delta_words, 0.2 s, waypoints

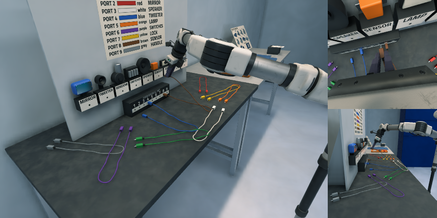R 14 321 1009, -36 89 29, 62 0 78, 12. Base. Camera 497, -2 47 88, 100 4 0

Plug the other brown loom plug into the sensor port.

R left 13 down 9 away 9 tipaway 0 close 12 B500500500
